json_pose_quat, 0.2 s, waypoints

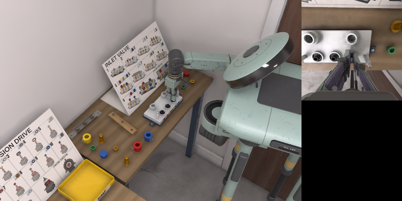R 487 -239 823, 0 0 -100, -26 -97 0, 6. Base. Camera 175 967 2178, 22 -63 -75, -94 -35 2
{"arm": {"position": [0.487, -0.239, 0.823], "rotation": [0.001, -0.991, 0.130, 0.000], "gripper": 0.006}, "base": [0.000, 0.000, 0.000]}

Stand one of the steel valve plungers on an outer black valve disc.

{"arm": {"position": [0.488, -0.238, 0.823], "rotation": [0.001, -0.992, 0.126, 0.000], "gripper": 0.022}}
